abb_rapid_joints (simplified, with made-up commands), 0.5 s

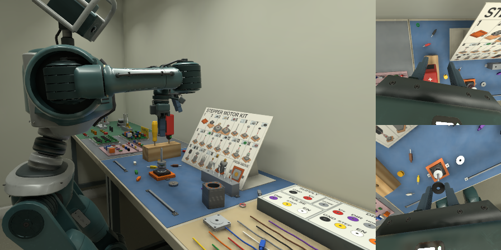R joints 93 -2 -91 95 94 -89 96, 346 96 186, 0 -2 -100, 0 -100 2, 31. L joints 94 71 -83 105 84 -85 34, 491 366 252, 32 0 -95, 1 -100 1, 49. Torso joints 391. Base. Camera 144 -908 386, 30 94 -16, 95 -30 1
T_ROB_R: MoveAbsJ [93.4,-1.5,-91.4,94.7,93.6,-89.3,96.0], v10, fine, tool0;
T_ROB_R: g_MoveTo 30.9;
T_ROB_L: MoveAbsJ [94.0,70.9,-82.9,104.7,83.9,-84.7,34.2], v10, fine, tool0;
T_ROB_L: g_MoveTo 49.0;
Set_torso [390.9];
Set_base [0.0,0.0,0.0];

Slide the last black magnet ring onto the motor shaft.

T_ROB_R: MoveAbsJ [92.7,-1.4,-92.0,94.9,92.8,-88.6,96.0], v20, fine, tool0;
T_ROB_R: g_MoveTo 27.0;
T_ROB_L: MoveAbsJ [84.3,65.3,-83.2,77.9,80.4,-64.8,14.2], v300, fine, tool0;
Set_base [0.0,-0.2,0.0];
